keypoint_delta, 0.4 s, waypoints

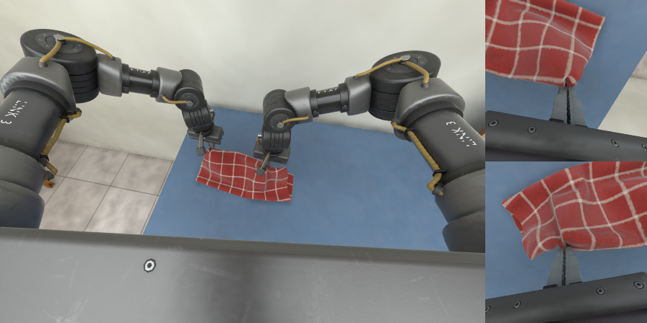R 97 627 358, 4 99 17, -97 0 25, 2. L -120 623 433, 4 98 17, -97 0 25, 2. Base. Head 3 60. Camera 754, 0 87 50, 100 0 0

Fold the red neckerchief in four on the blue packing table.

R493489484495499501504499499 L493487484504500499496500501 B500500500
